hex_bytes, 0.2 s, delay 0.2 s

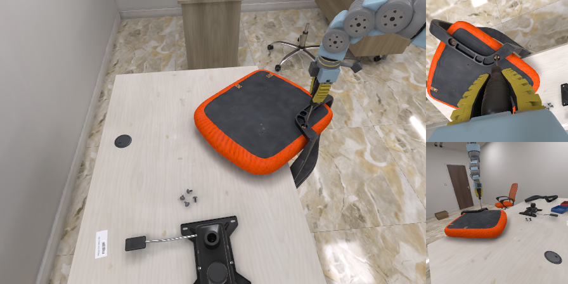R 339 609 682, 1 100 0, 2 0 -100, 17. Base. Camera 854, -1 78 63, 100 2 0

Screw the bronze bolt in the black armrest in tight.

80380880C80C7FA738F40800800800
